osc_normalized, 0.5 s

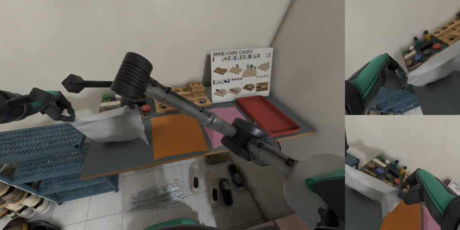R 452 43 241, 20 11 -97, 98 1 21, 0, tips 15 40 123, 17 54 124, 6 45 63, -10 43 56, -22 41 51. L 454 239 219, 20 -11 -97, -98 0 -20, 0, tips 17 -40 123, 17 -54 124, 7 -44 63, -10 -43 56, -22 -42 51. Base. Head -12 42. Camera 98 -17 516, 70 -16 -70, -21 -98 1

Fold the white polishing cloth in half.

[0.000, 0.000, 0.000, 0.000, 0.000, 0.000, 1.00, 0.000, 0.000, 0.000, 0.000, 0.000, 0.000, 0.000, 0.000, 0.000, 0.000, 0.000, 0.000, 0.000, 0.000, 0.000, 0.001, 0.001, 0.002, 0.000, 0.000, 0.000, 1.00, 0.000, 0.000, 0.000, 0.000, 0.000, 0.000, 0.000, 0.000, 0.000, 0.000, 0.000, 0.000, 0.000, 0.000, 0.000, 0.000, 0.000, 0.000, 0.000, 0.000]
